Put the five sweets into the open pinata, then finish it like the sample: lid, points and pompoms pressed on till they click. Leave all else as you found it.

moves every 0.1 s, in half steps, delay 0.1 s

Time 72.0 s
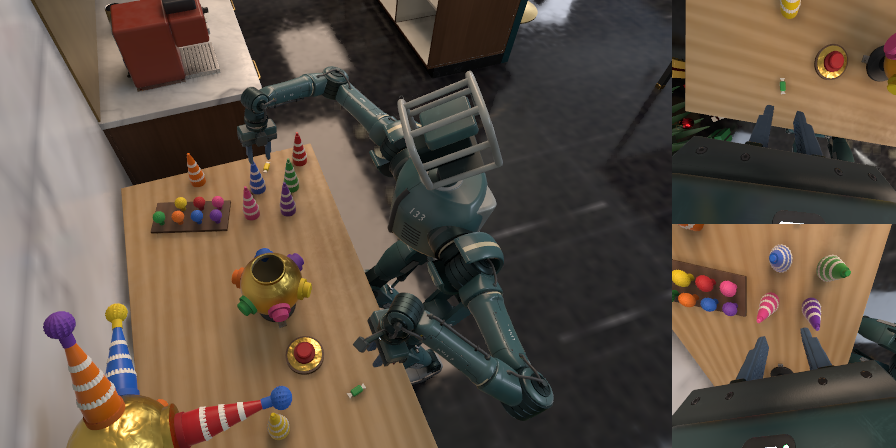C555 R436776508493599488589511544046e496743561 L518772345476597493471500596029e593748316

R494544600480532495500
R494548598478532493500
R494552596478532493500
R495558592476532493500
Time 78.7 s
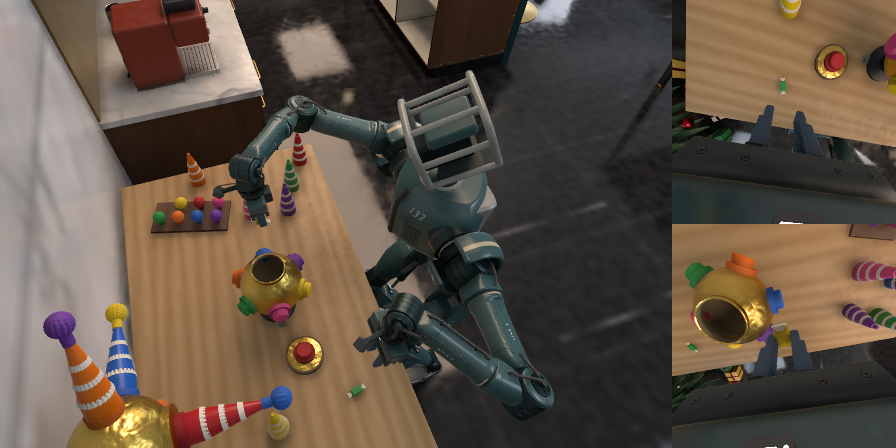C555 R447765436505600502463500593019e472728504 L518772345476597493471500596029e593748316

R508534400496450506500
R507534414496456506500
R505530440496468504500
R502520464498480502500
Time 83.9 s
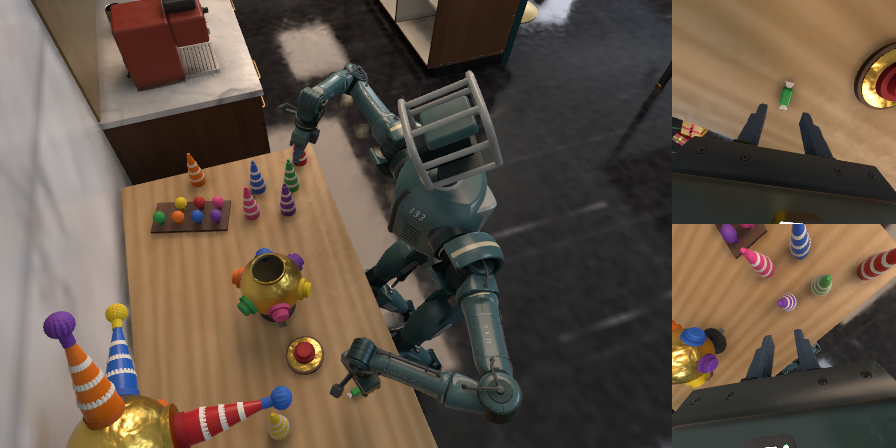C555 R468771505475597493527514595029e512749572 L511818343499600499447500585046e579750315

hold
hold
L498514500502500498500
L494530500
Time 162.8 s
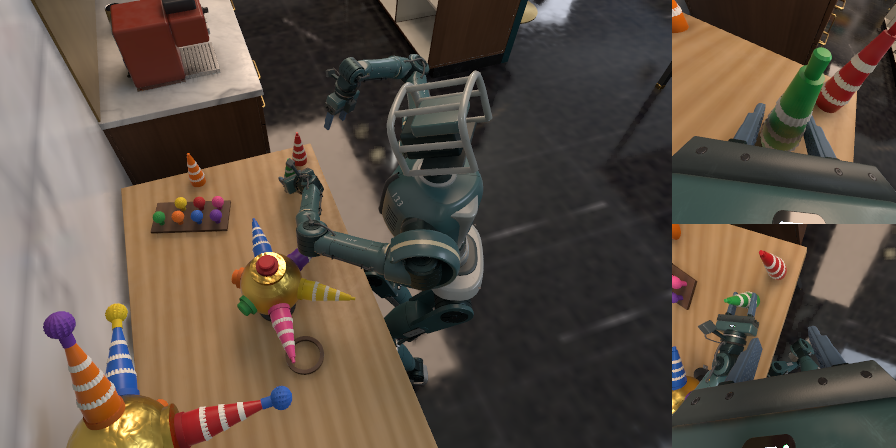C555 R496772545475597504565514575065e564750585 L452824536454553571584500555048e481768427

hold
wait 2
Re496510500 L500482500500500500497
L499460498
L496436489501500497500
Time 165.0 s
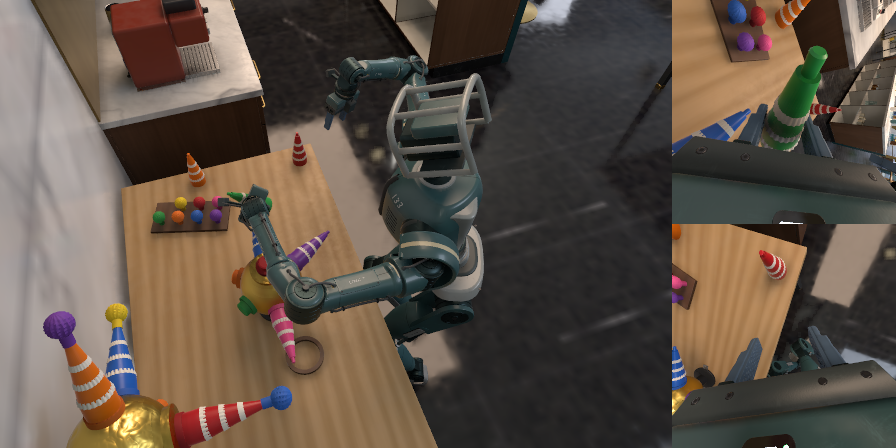C555 R496772545475597503565514575065e563751585 L431780469478567571539439569045e480741365

L463472399507482469500e521508455
L462474397507482469500e521508460
L462478397507482469500e517508467
L461484395507480469500e517506472
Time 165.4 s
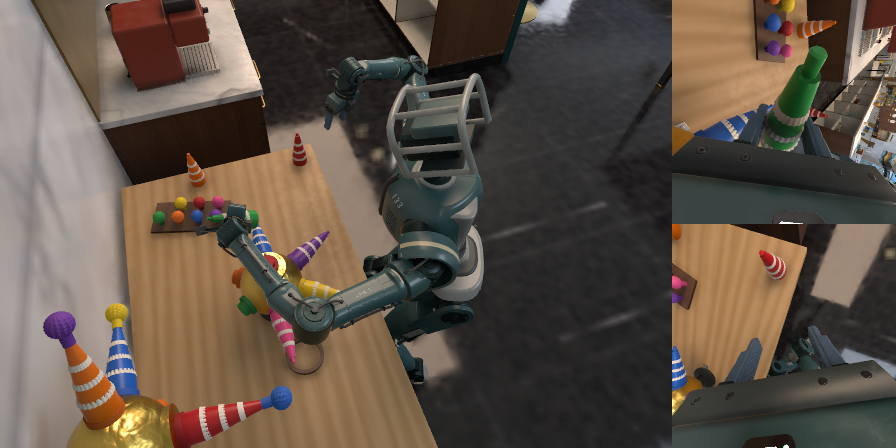C555 R496771545475597504565514575065e563751585 L424774448484567572516429569045e484743354

L463486394508480471500
L464492392506480472500
L465500393506482472500
L467510393507482474500
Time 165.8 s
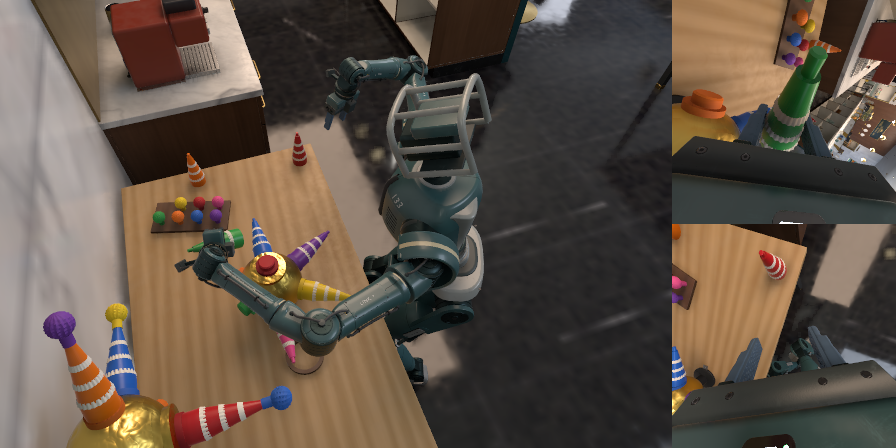C555 R496772545475597504565514575065e563751585 L416771426488566574491425565045e488745349

L471518393509480473500e503508492
L476530395509480473500
L480542398508480476500
L489558406508482477500
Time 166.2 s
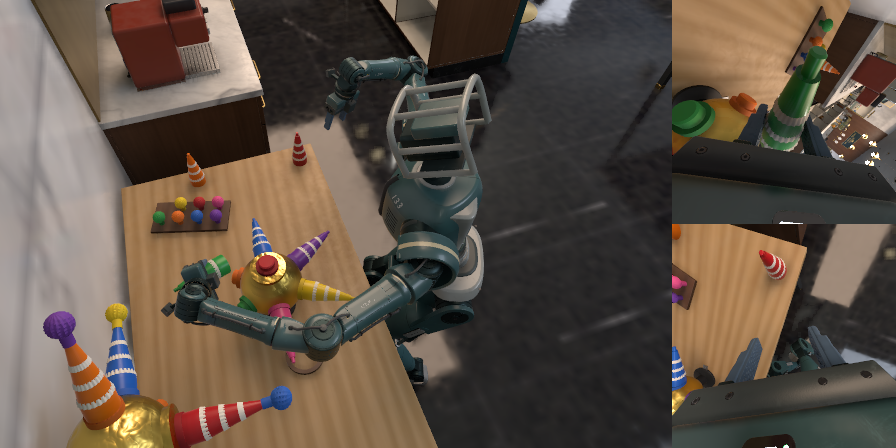C555 R496772545475597504565514575065e563751585 L411774406491563577470425559045e489747347

L496568412507484480500
L506580422506488483500
L514588437505492490500
L524590452502496495500
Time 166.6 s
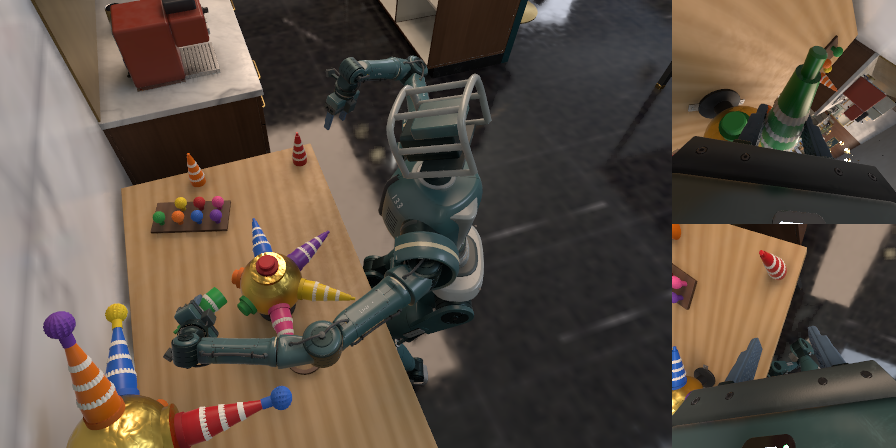C555 R496772545475597504565514575065e563751585 L410788385491560580450428549045e489755346

L528582468499498498500
L528558489e525532475
L523534504
L515514505
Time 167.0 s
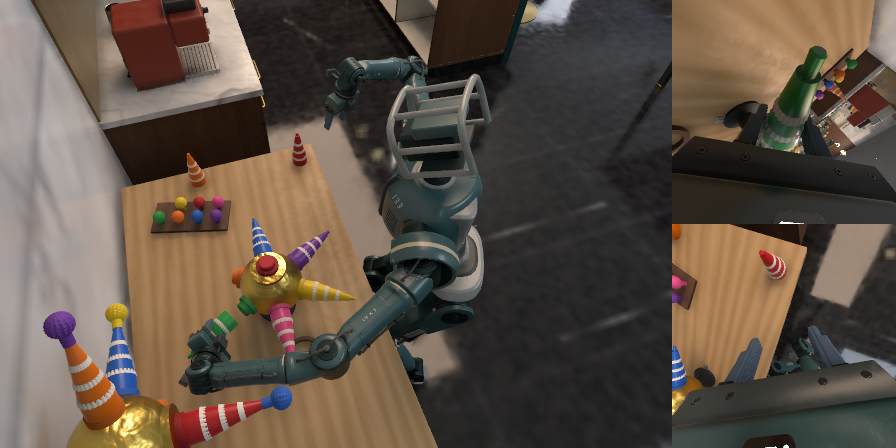C555 R496772545475597504565514575065e563751585 L415804378491559580447429547045e494763341

hold
hold
hold
L502498506
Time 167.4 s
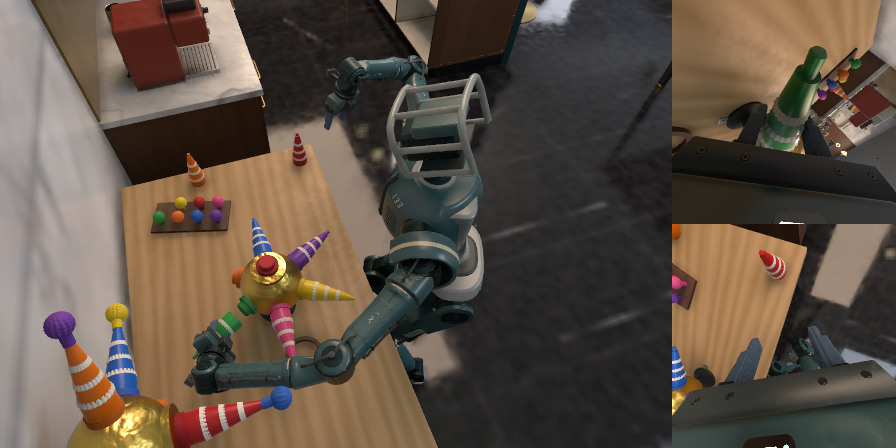C555 R496772545475597504565514575065e563751585 L417806378491560580447429547046e496764339

L505498509
L510498515500502500500
L514496518
L514496520500502500500
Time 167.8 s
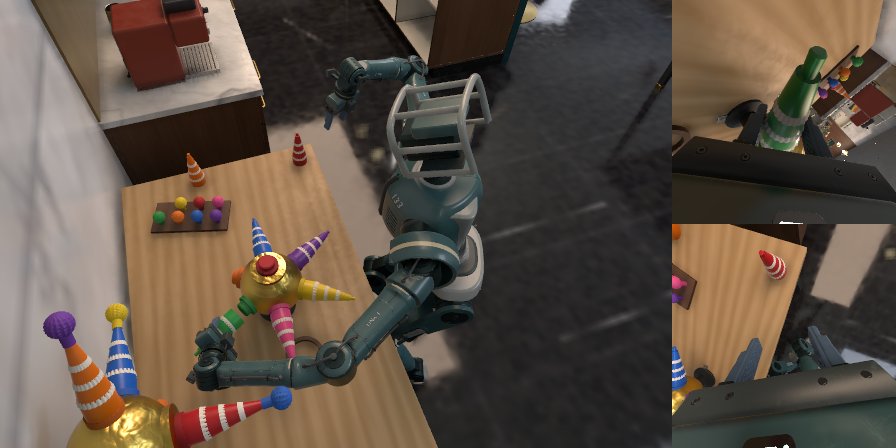C555 R496772545475597504565514575065e563751585 L418806381492560580448429548046e497764338

L514498518
L514500518
L515500516
L514498514
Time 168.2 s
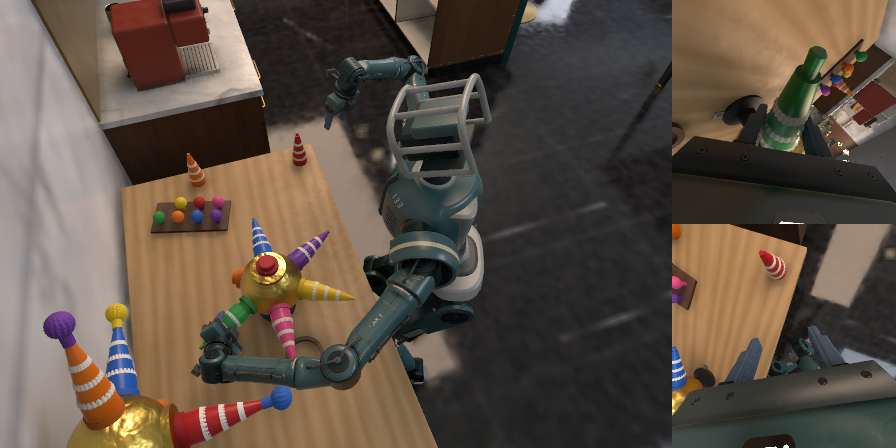C555 R496772545475597504565514575065e563751585 L421806385492560580448429548046e499763336

L514498514
L512500515
L514500514
L515500516
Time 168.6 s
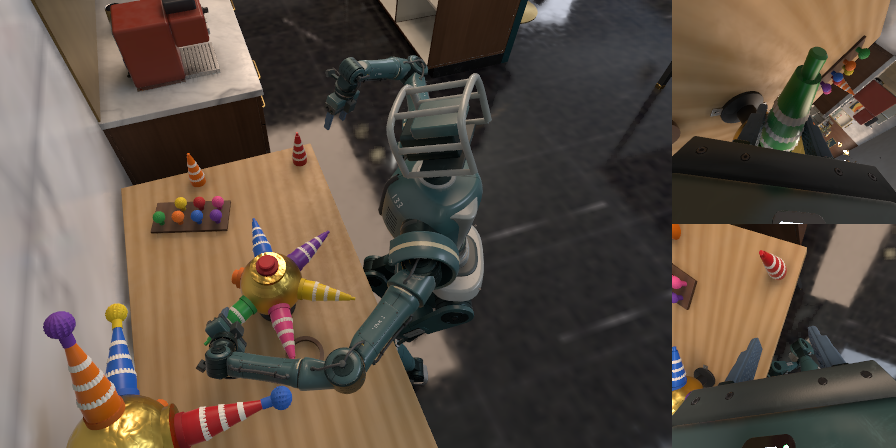C555 R496772545475597504565514575065e563751585 L423805387491560580448429548046e502763334

L519500522
L523500525
L523498525
hold
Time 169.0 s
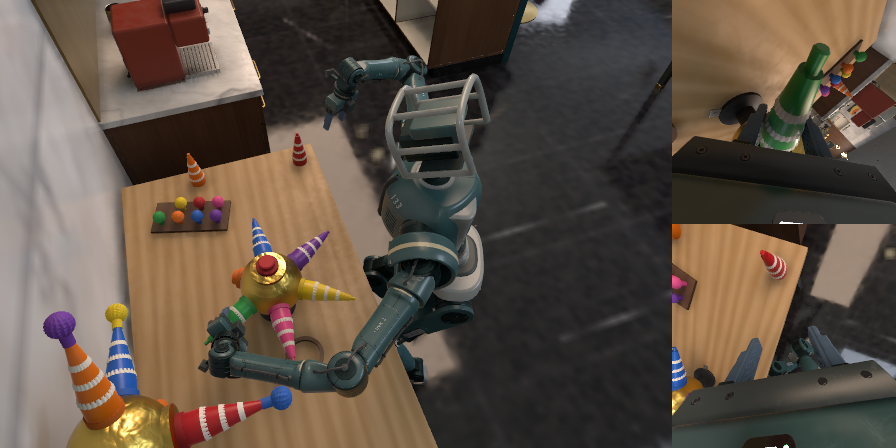C555 R495772544475597504565514575065e563751585 L423806387489560579447429547046e504763332

hold
L518498519501506497500
L511498513
L505498509502504499500
L501500504502502499500
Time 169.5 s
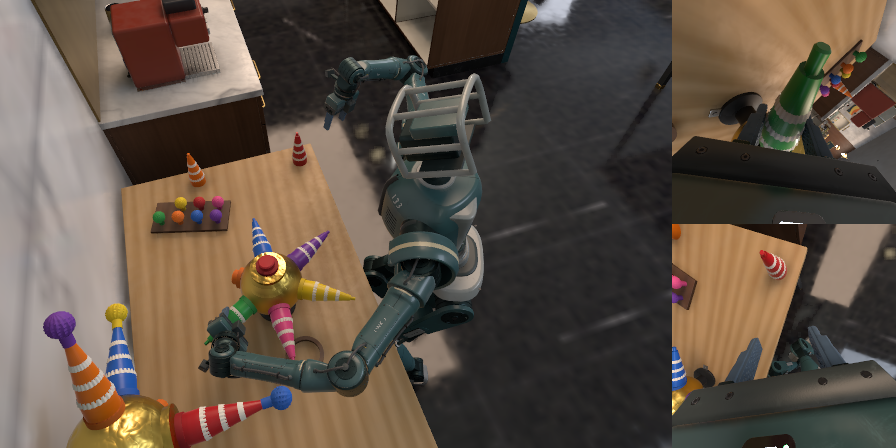C555 R496772545475597504565514575065e563751585 L423805387489560579447429547046e504763333

L499500503500500500500
L497500499
hold
hold
R487512501505504502508 L497500499500500500520
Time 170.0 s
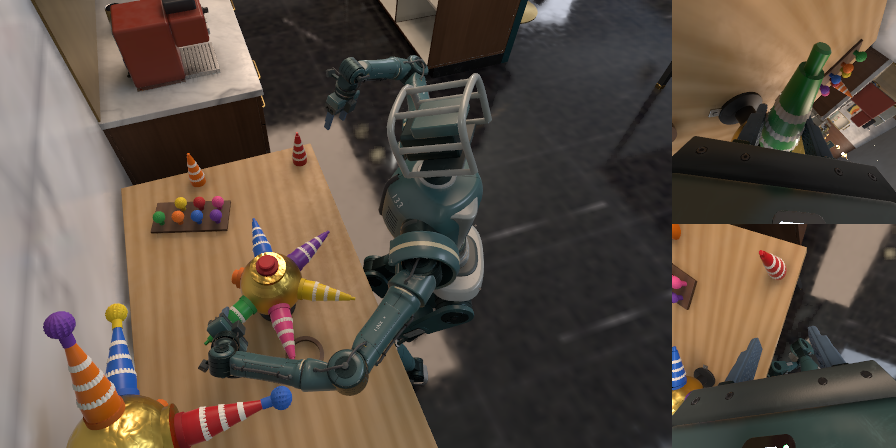C555 R496772545475597504565514575065e563751585 L423805387489560579448429547046e503763333

R473528502512510504500
R454550503524516506500
R438566505532520511500
R428576507536524516500 L500500500
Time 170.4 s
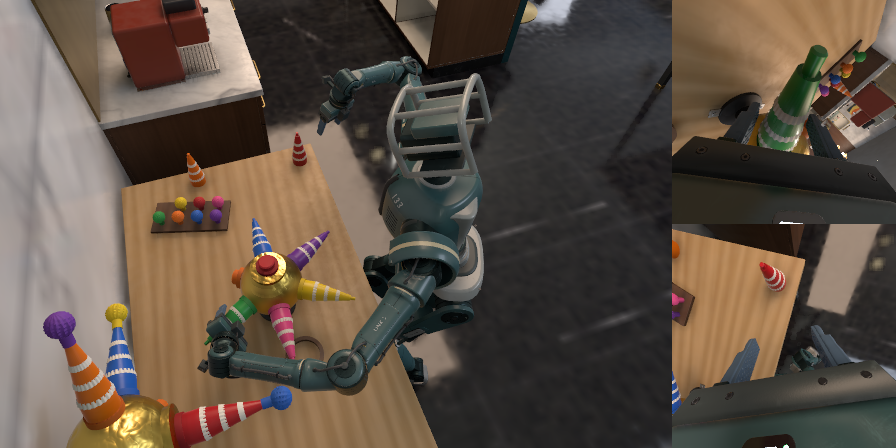C555 R489779545472595517571508570073e558752585 L423805387489560579448429547066e503763333

R428578509537524518500 L501498497
R437574514536522516500 L501488487
R445566519532520515500 L504476471
R463548521523514515500 L510460449496500501500
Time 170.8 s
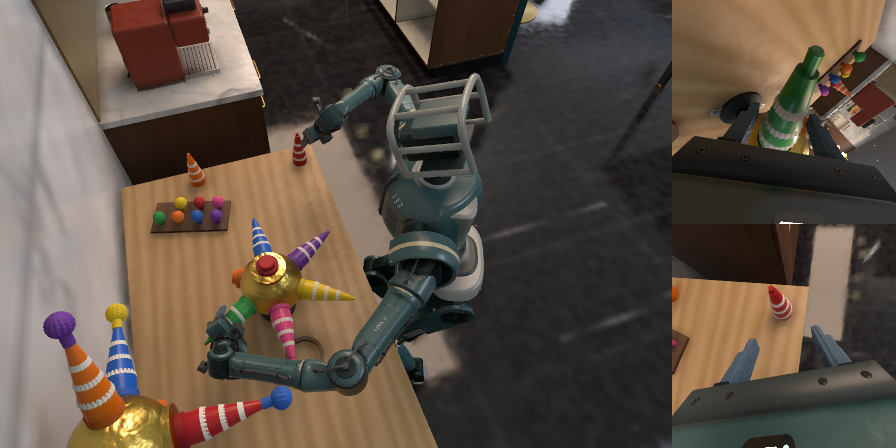C555 R475794547467583544581500559073e542757582 L423804385489560579447429547066e503763333

R479530517514508509500 L518448437493502505500
R492512512508504505500 L538442444482508514500
L556448463468514521500
L570454481459518527500
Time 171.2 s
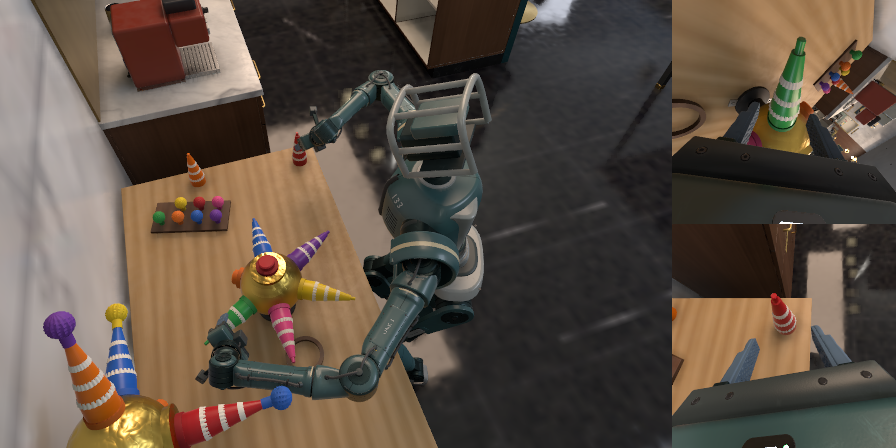C555 R471800550465577554584500554073e537761580 L429794374487567573454431555066e509759329

L576458492456520526500
L580460501456522524500
L581462505457524521500
L580464507456526519500
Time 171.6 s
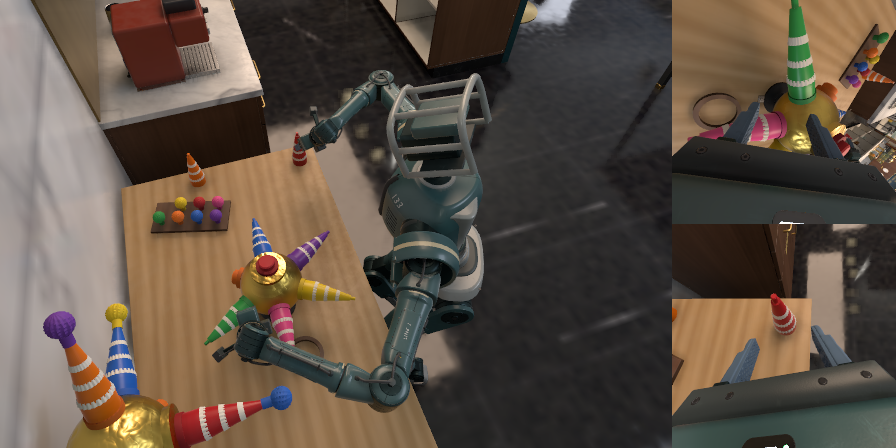C555 R471800550465576554584500554073e537761580 L445785373482584551475446580066e523754322

L581464509455526517500
L582464511455526516500
L582466511456528513500
L576468509457526510500
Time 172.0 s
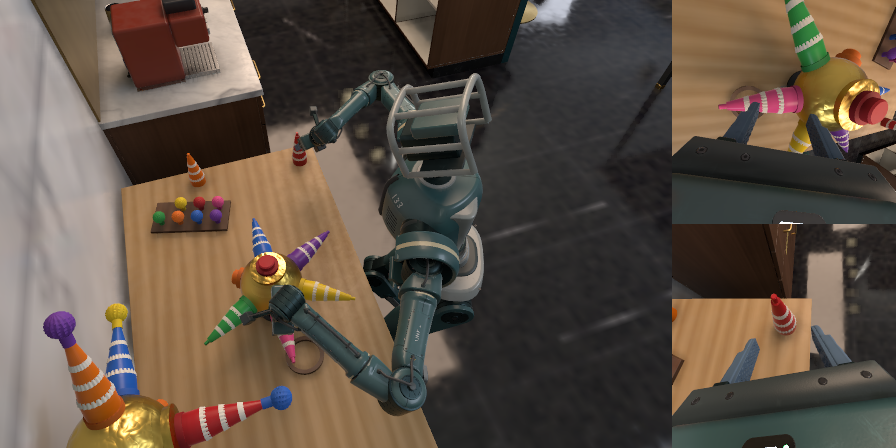C555 R471800550465576554584500554073e537761580 L461777374477594525496473596066e530752319

L568470508462524506500
L550478506472518505500
L532486505483512500500
L514494503491506499500
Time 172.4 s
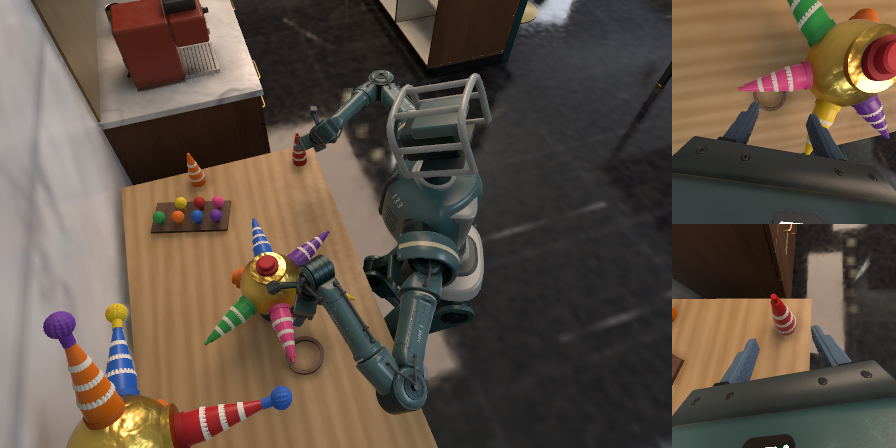C555 R471800550465577554584500554073e537761580 L474772376474596505511498599066e530751319

hold
L501500502
hold
hold
hold
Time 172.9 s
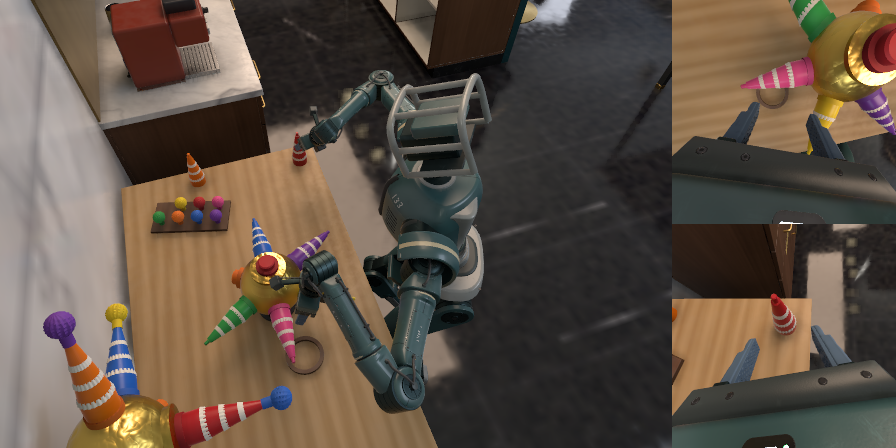C555 R471800550465576554584500554073e537761580 L475771376474597503512500599066e529750320

R494512507
R487526516
R480542527
R474552534
R474556538
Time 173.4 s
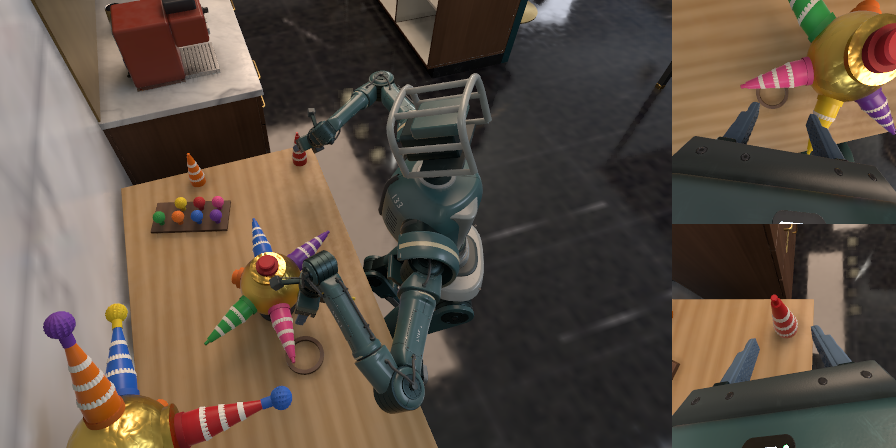C555 R469804553465577554584500554073e538762580 L475771376474597503512500599066e529750320

R475556540
R475554540
R478552537
R483540528
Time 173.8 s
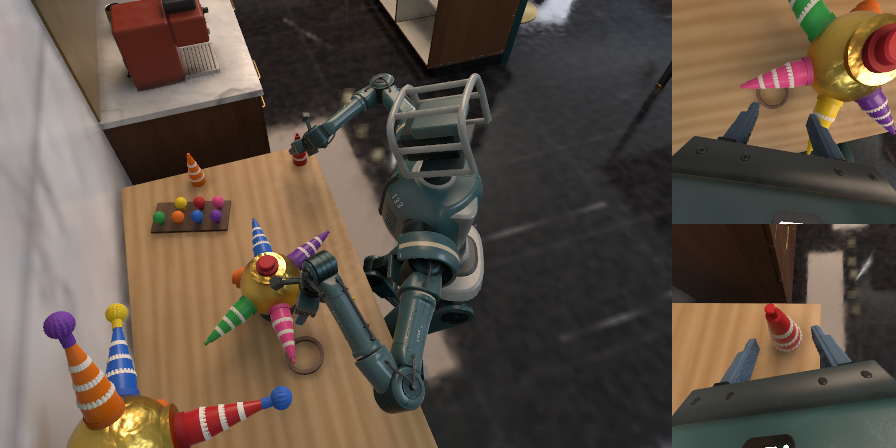C555 R463816561465577554584500554073e539765580 L475771376474597503513500599066e529750320

R489524517
R494510507
R499504503
hold
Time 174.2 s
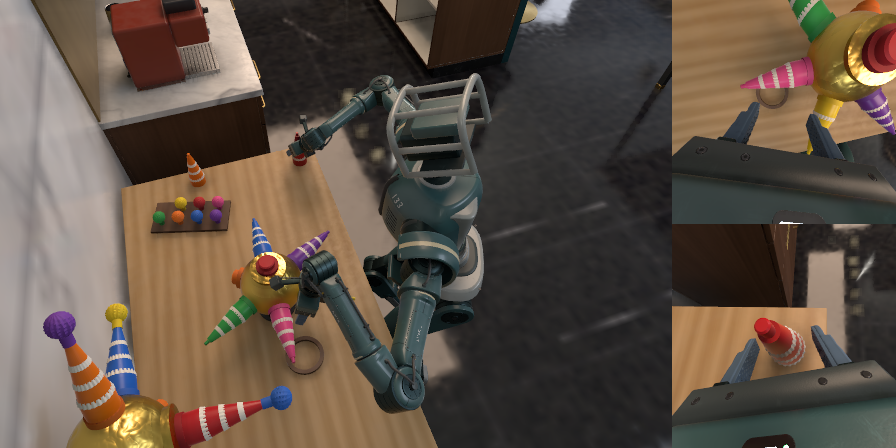C555 R460822565465577554584500554073e539766580 L475771376474597503512500599066e529750320

R500500500500500500466
hold
hold
hold
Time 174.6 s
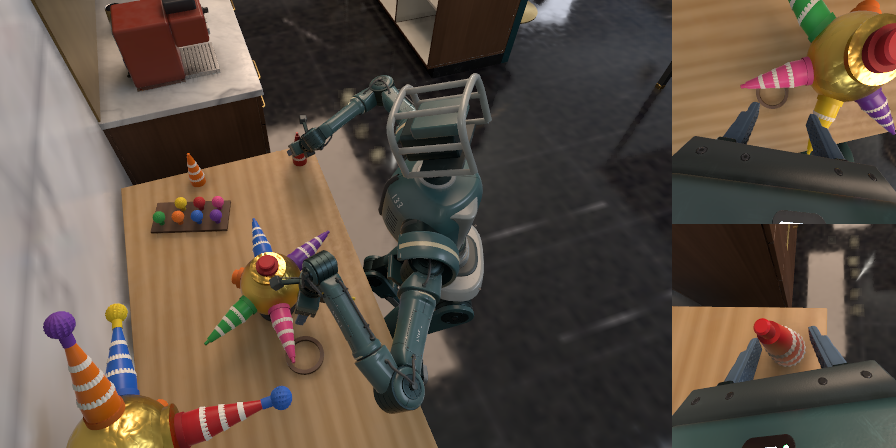C555 R460822565465577554584500554062e539766580 L475771376474597503512500599066e529750320

hold
hold
hold
hold
R500482500
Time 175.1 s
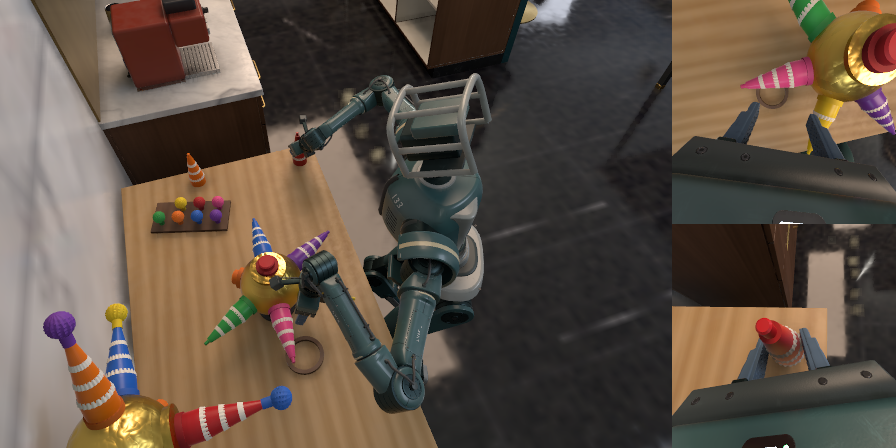C555 R460822565465577554584500554043e539766580 L475771376474597503512500599066e529750320

R500460500
R500426500
R500404500
R500390500
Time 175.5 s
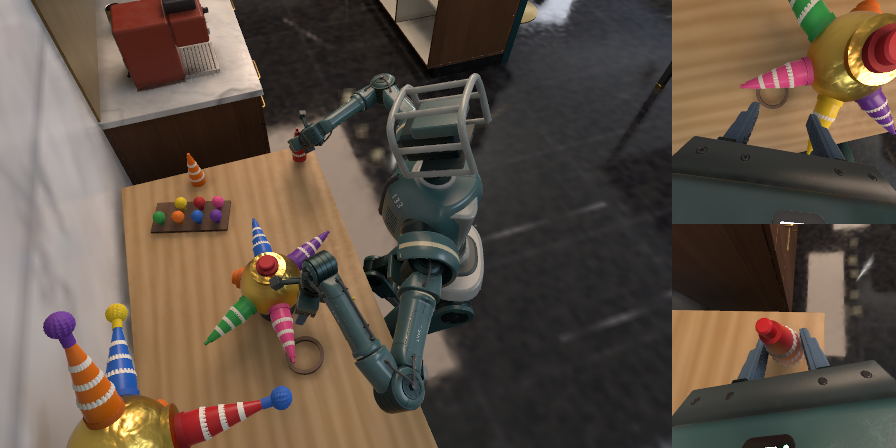C555 R460814565465577554584500554043e540764581 L475771376474597503512500599066e529750320

R498386501499500498500e497460503
R498386494499496498500 Le504496500
R497386488501490497500
R497392471502474493500
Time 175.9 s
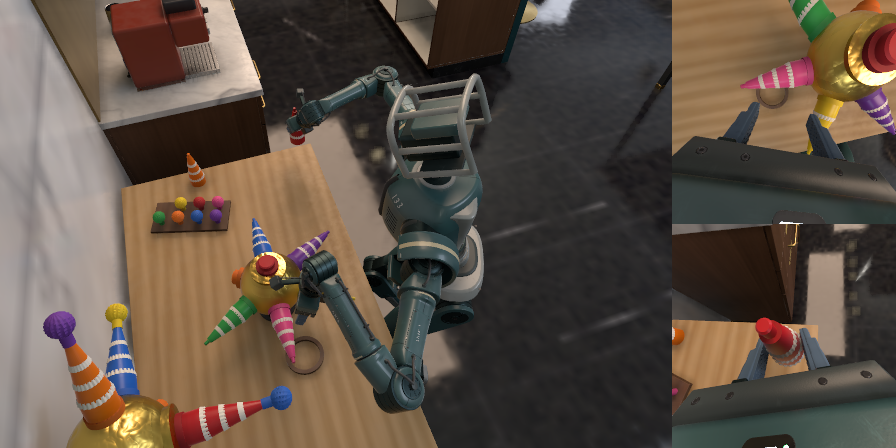C555 R460791565465577553583500555043e540756581 L475771376475597503512500599066e529750320

R497398458501462491500
R497408448501458491500
R498420445502460493500
R498444456500470496500
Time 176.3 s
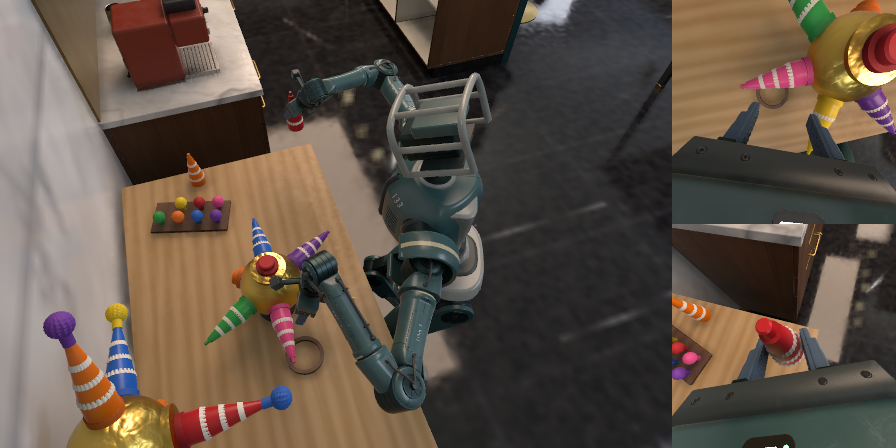C555 R460770557457579545568495573043e537750580 L475771376474597503512500599066e529750320

R497466471499480498500
R499486487
hold
R500500500
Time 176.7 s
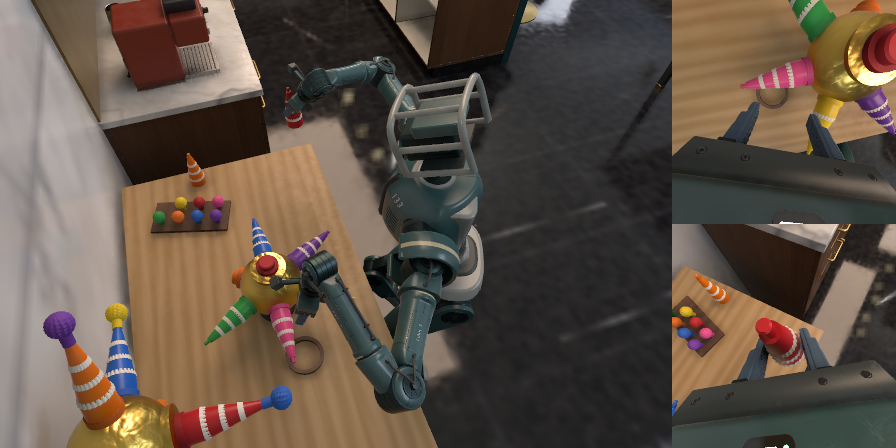C555 R460761551452579538556494583043e535747579 L475771376474597503512500599066e529750320

hold
B500500501
B500500506
B500500515
B500500526
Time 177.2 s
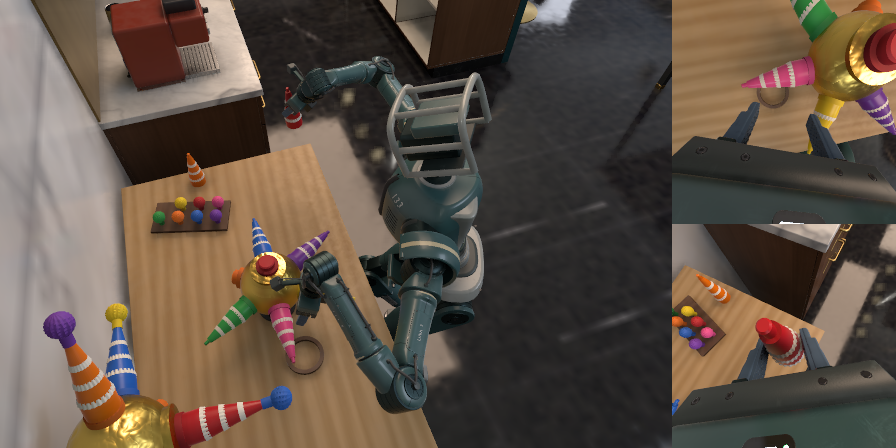C555 R459761549452579537555494583043e534747579 L476771375474597503511500599066e530750319

B500500536
B500500547
B500500556
B500500564
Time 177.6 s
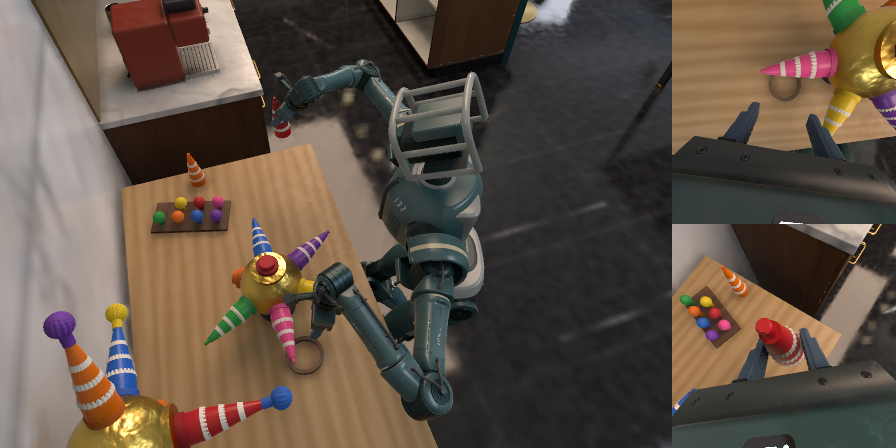C555 R448761536448579532545494589043e522747575 L485771365474597500500500600066e543750316

B500500570
B500500576
B500500580
B500500583
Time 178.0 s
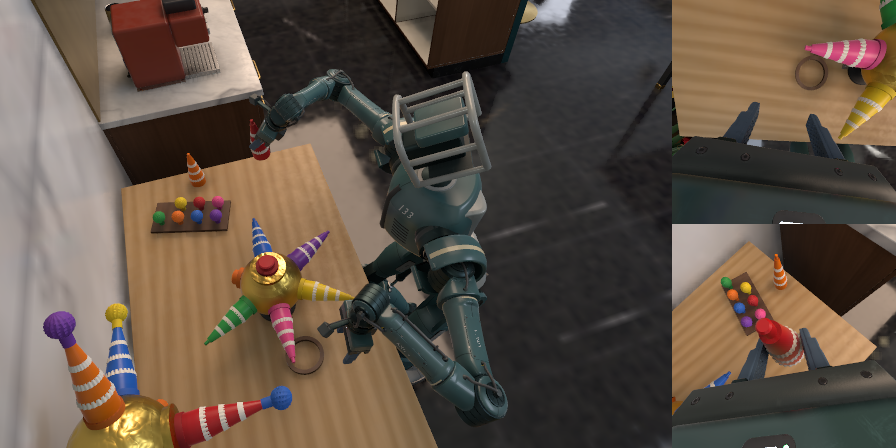C555 R433761509443579521526494596043e498747563 L504771349475597494480500598066e570750313

B500500584
B500500583
B500500581
B500500577
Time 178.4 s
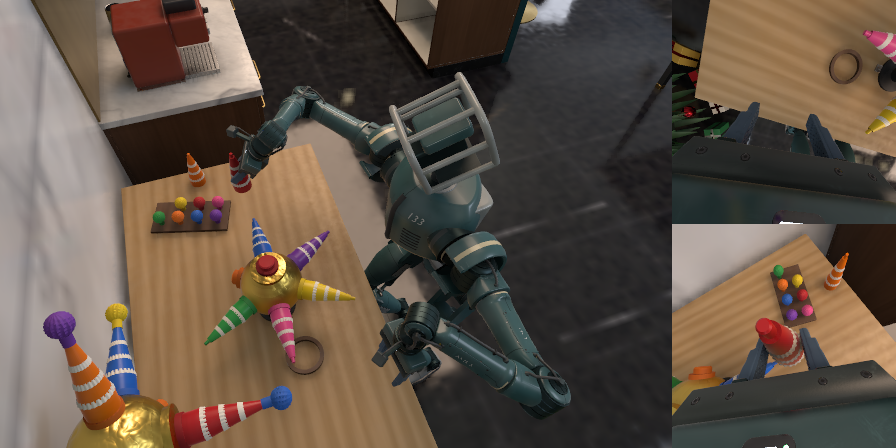C555 R423761475439579506502494600043e473747543 L530771336477597489457500590066e602750317

B500500572
B501500566
R500500500 B501500559
B500500550
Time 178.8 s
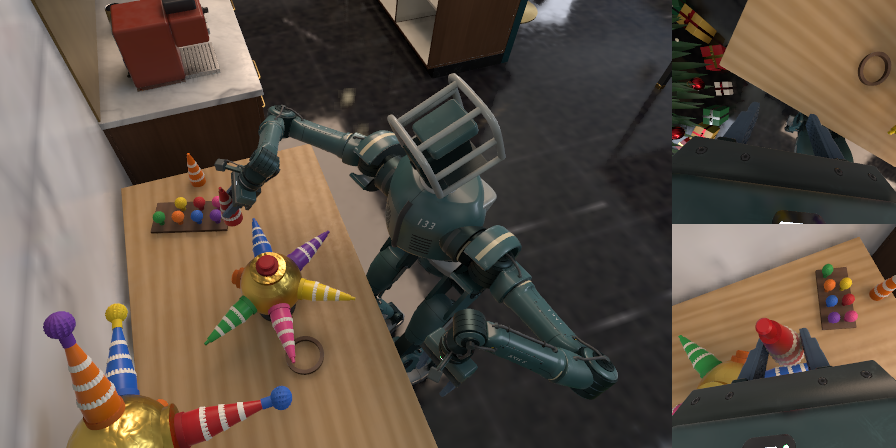C555 R420761444439579494482494598043e455747520 L553771331479597484439500580066e629750327

B500500540
B500500529
B500500518
B500500508
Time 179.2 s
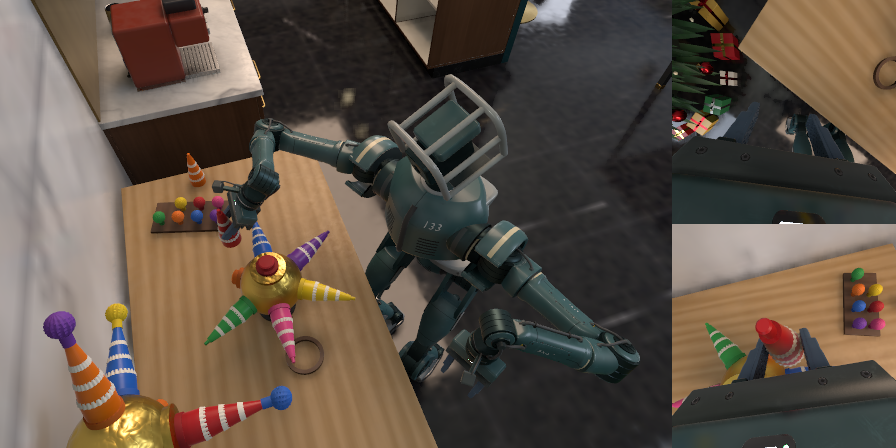C555 R422761428440579487471494596043e447747505 L566771329481597482431500573066e644750335

hold
hold
R508490493500494500500
R520478486500486500500
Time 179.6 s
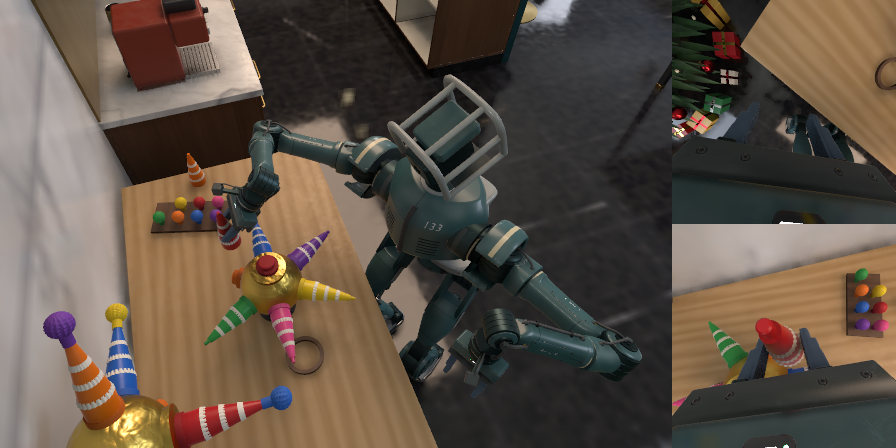C555 R422761427441579487470494595043e447747504 L567771329482597482431500572066e645750336

R539462472498474499500
R556454458497464498500
R571456448497458498500
R578468443494456499500
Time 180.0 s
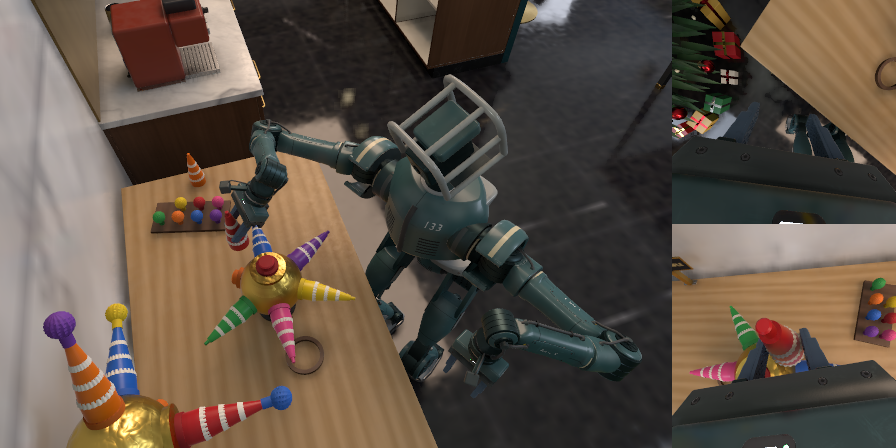C555 R431753421445579474452495587043e446745501 L567771329482597482431500572066e645750336

R576486447491458499500
R565498454490464501500
R546504469493474500500
R528504479496484500500
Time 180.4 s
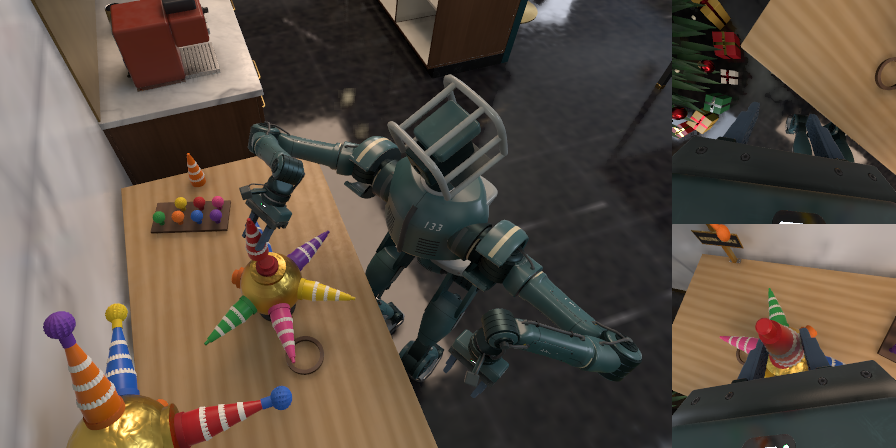C555 R446751411454577456429499571043e445743497 L567771329482597482431500572066e645750336

R513502489
hold
hold
R499500502500500500507
R499500502500500500506
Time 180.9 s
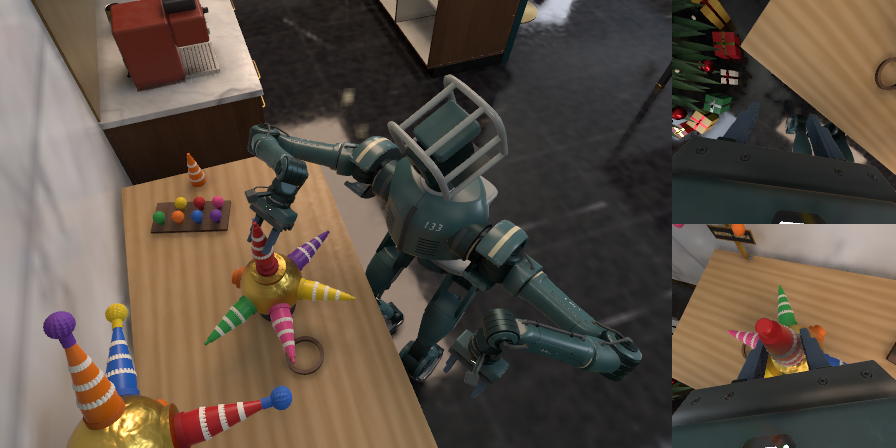C555 R448751409457577453426500567044e445744496 L567771329482597482431500572066e645750336

R500504500
R502510501499500502500
R503518502
R503522502501500503500
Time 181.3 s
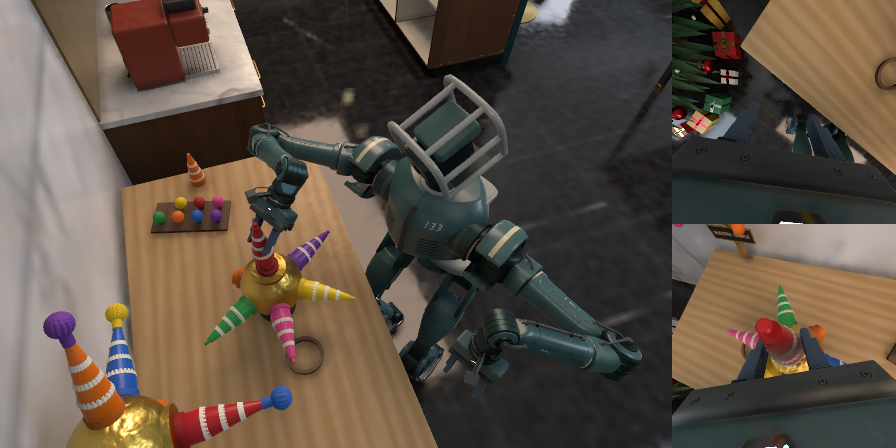C555 R449752409457576452426500567044e445744497 L567771329482597482431500572066e645750336

R503524502
R502524501
R502522501
R500520500
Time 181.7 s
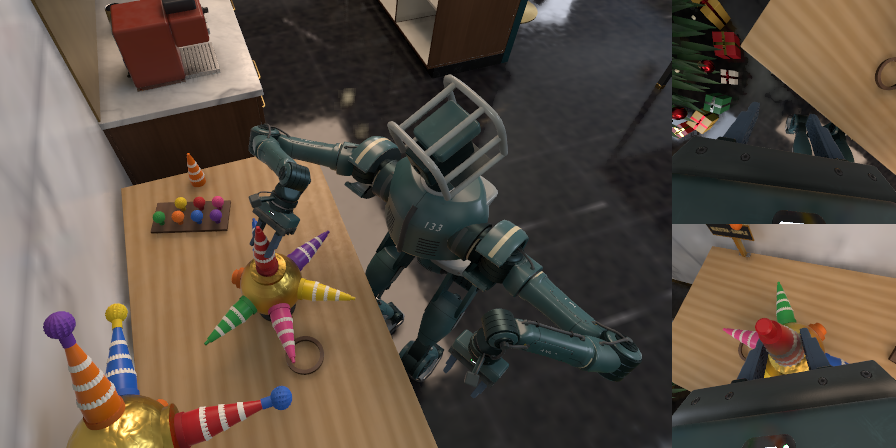C555 R449757409456576453426499567044e445746498 L567771329482597482431500572066e645750336

R500520500
R500522500
R500520500
R500520500
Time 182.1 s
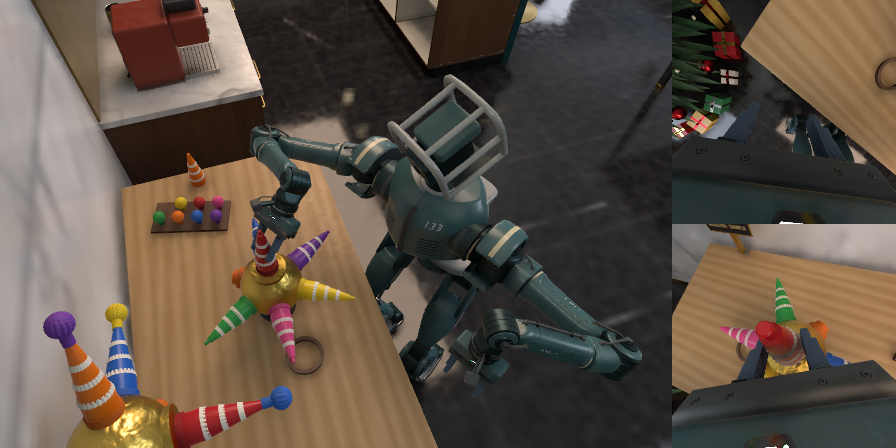C555 R449761409456576453426499567044e445748499 L567771329482597482431500572066e645750336

R500520500
R502528501
R500532500
R499534502
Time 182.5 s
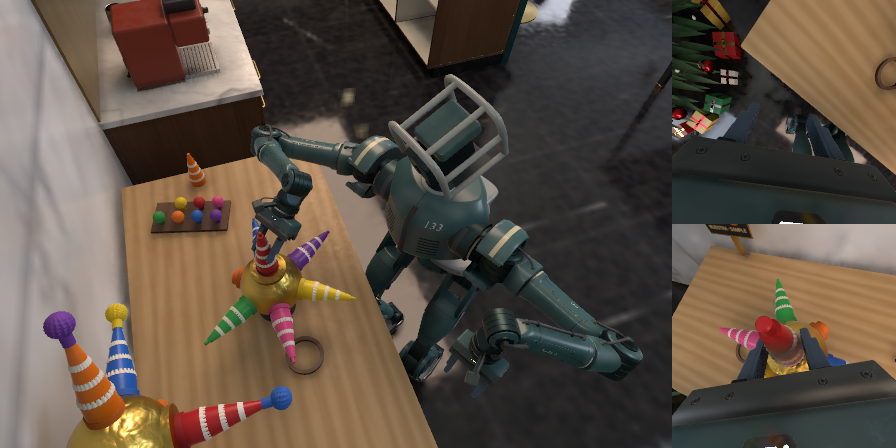C555 R449762409454574451426499568044e445749500 L567771330481597482431500572066e645750336

hold
hold
R499526502507500495500
R499518502504500498500
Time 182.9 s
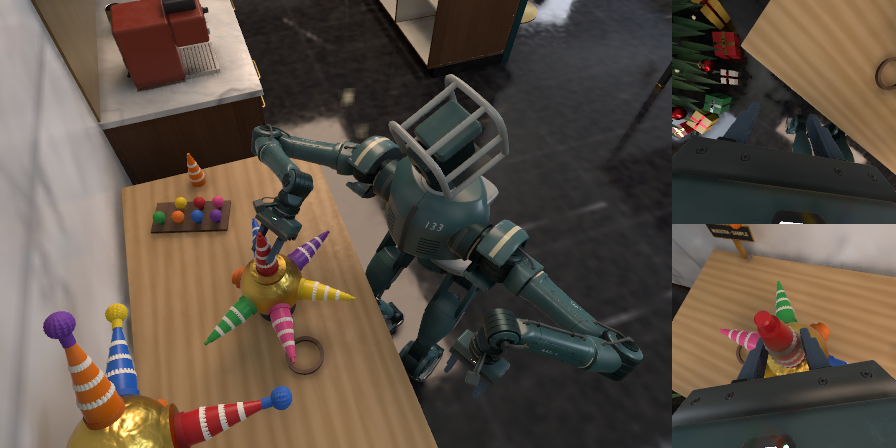C555 R449762409454573450426499567044e446749501 L568771329481597482431500572066e645750336

R499510502
R499506502503500499500
R499502502
R499500502500500500500
R499498502
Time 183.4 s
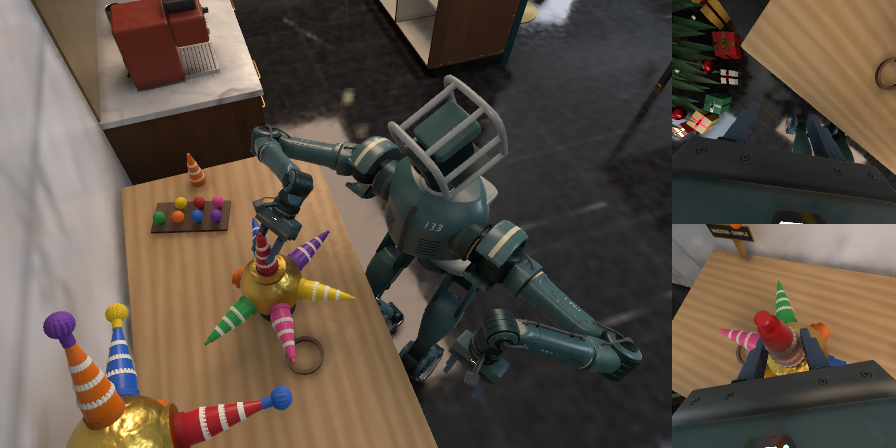C555 R449762409454573450426499567044e446749501 L567771329482597482431500572066e645750336

hold
hold
hold
R498500499500500500522
hold
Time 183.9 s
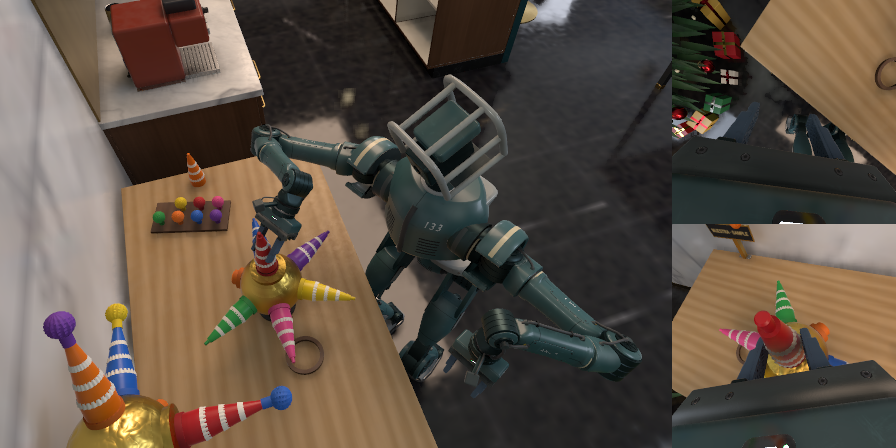C555 R449762409454573450426499567044e446749501 L567771329482597482431500572066e645750336

hold
R500500500
hold
hold
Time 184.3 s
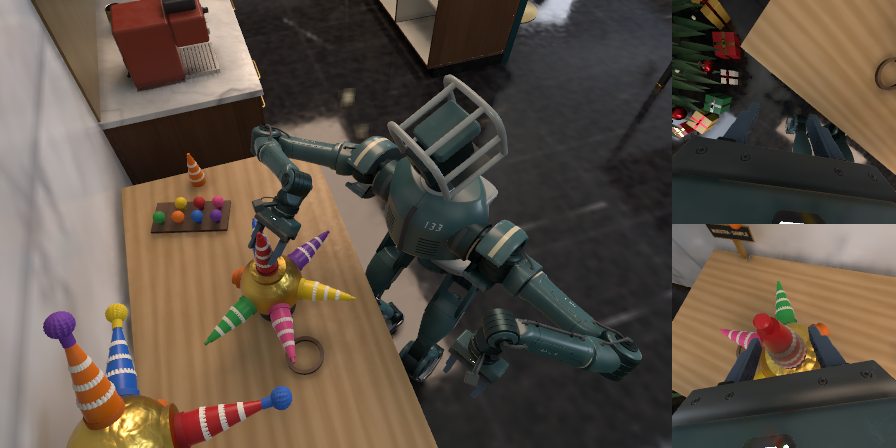C555 R449762409454573450426500567066e446749501 L567771329482597482431500572066e645750336

R504494505
R514482512
R526460527
R539440541e506466513
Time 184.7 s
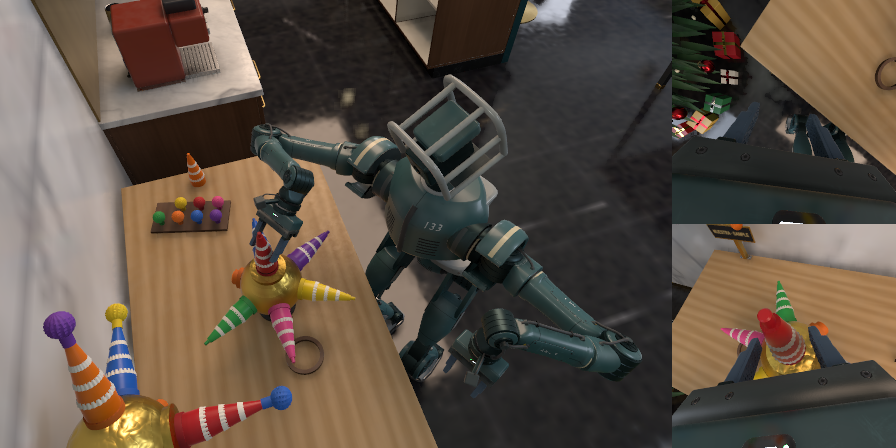C555 R451759411454573450426499567066e446749501 L567771329482597482431500572066e645750336

R543430550500500500508
R536430553
R516442565500502500500
R490456582502506501500
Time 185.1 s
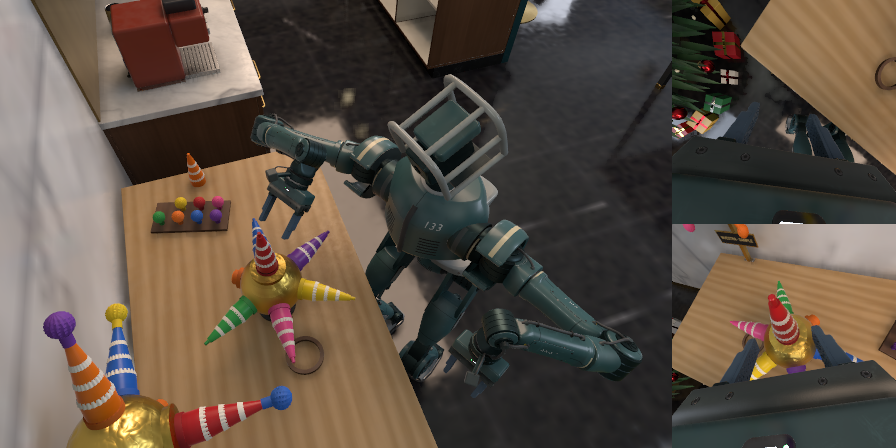C555 R458747420453573450426499567074e447742504 L567771329482597482431500572066e645750336

R468472597502510501500
R456488601502514501500
R449504602502516501500
R445514600502516501500
